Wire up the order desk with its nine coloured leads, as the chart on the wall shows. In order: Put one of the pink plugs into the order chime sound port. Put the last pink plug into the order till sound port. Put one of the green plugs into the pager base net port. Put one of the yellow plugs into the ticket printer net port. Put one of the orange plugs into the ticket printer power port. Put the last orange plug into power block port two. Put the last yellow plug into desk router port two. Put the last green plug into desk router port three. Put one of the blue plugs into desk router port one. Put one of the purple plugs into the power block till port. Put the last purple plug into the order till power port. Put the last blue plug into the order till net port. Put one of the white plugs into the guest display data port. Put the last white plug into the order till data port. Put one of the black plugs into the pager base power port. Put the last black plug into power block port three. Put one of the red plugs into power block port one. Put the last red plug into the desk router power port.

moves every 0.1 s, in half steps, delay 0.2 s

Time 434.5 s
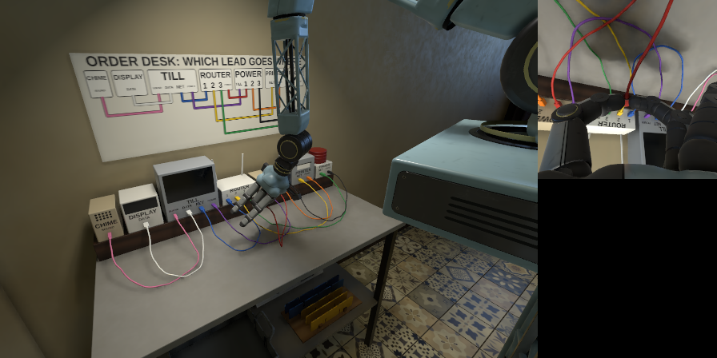C524 R490610447464588531431497428005t500484657i530625656m500512660r470610668e515434411

R496526579501524498500
R489528576501512498500
R487526559
R486520540502502501500
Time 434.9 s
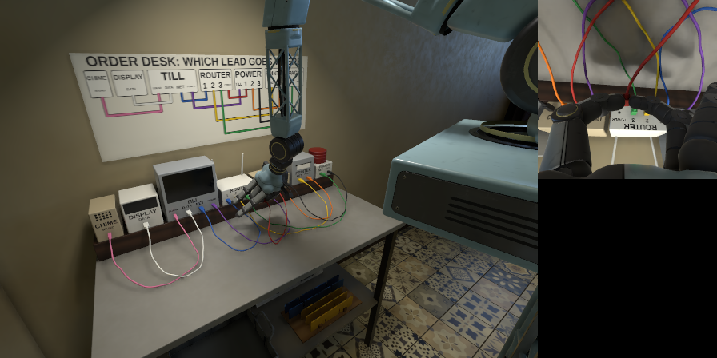C524 R491614463472588538417498445005t500484657i530625656m500512660r470610668e513439413

R491512520
hold
hold
hold
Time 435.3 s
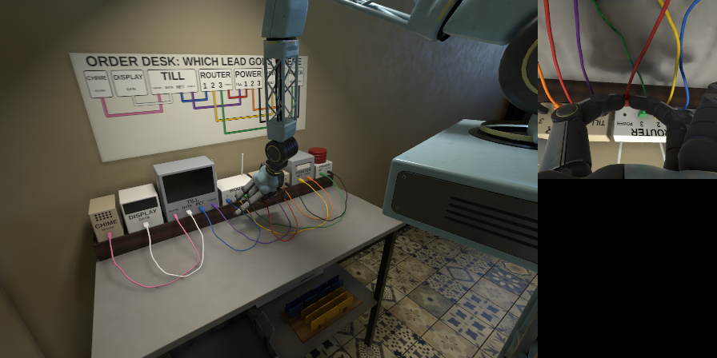C524 R488618471473588539416498446005t500484657i530625656m500512660r470610668e512445417

hold
Ri500501499r500506495
hold
hold
hold
Ri500502498
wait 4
R495498509
R488496516
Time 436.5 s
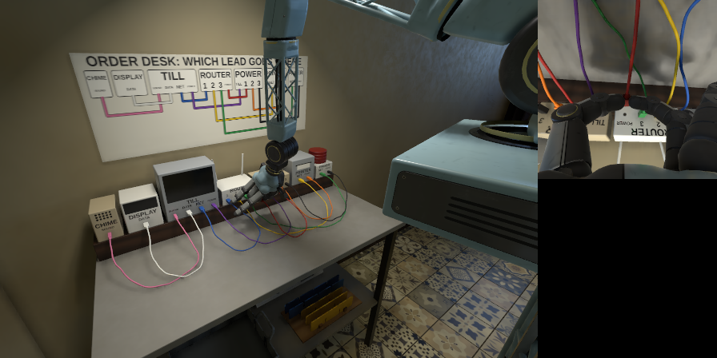C524 R488618470473588539416498446005t500484657i530625656m500512660r470611668e512445417

R483494525498500499500
R484496528
R485496526
R489498519
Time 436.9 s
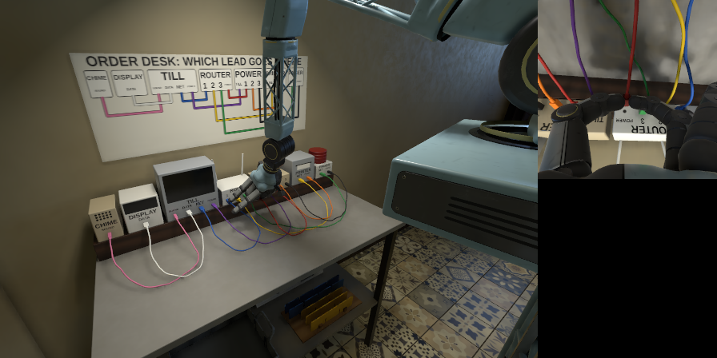C524 R485617474473588539416498446005t500484657i530625656m500512660r470611668e513445418

R492498514
R494500510
R495500509
R495500509
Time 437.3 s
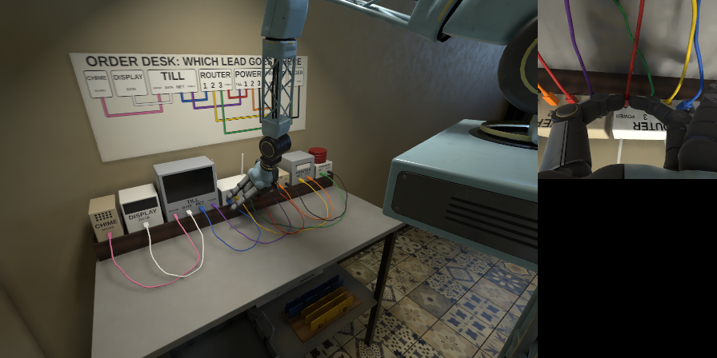C524 R483617478473588539416498446005t500484657i530625656m500512660r470611668e514445419

R496500507
R496498507
R496498507
hold
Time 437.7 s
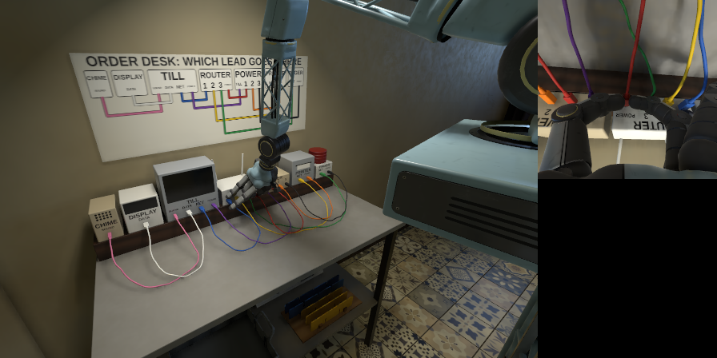C524 R483617479473588538416498445005t500484657i530625656m500512660r470611668e514446420

hold
R491498516
R486498524
R486498524r500506495
hold
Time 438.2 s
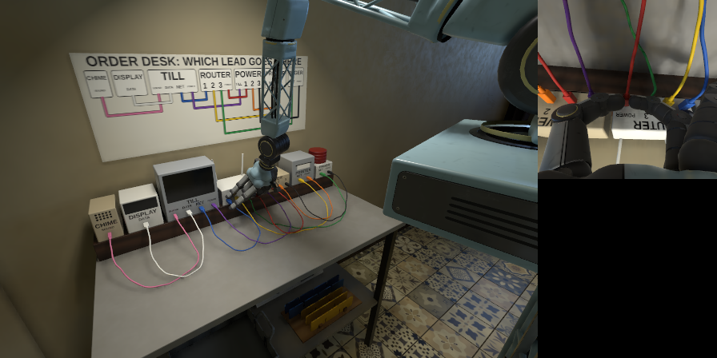C524 R482617480473588538417498445005t500484657i530625656m500512660r470611668e515446421

R486498520
hold
R487498518
R490498513
R494498506
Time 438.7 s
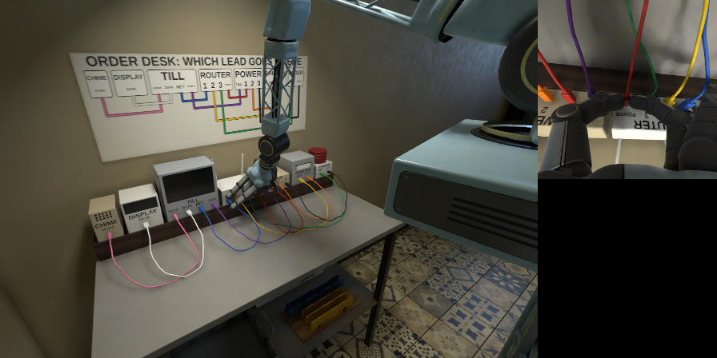C524 R482617481472588538418499443005t500484657i530625656m500512659r470611668e516446422

hold
R494498506
hold
hold
